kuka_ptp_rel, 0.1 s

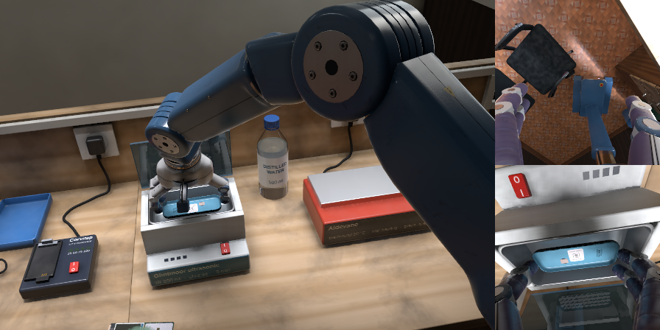R joints 133 12 76 -35 -39 -26, 698 -383 108, 30 -29 -91, 75 66 4, 104, tips 0 -63 145, 12 61 146, -12 56 147. L joints 161 0 85 0 -75 90, 547 225 290, 0 0 -100, 0 -100 0, 126, tips 0 75 145, 12 -74 147, -12 -74 147. Torso joints 778. Camera 202 72 623, 51 -65 -56, -81 -59 -6

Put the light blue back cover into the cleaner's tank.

R: PTP_REL {A1 -0.40, A2 0.00, A3 0.03, A4 -0.21, A5 0.40, A6 0.30}
R: GRIP(101.0)
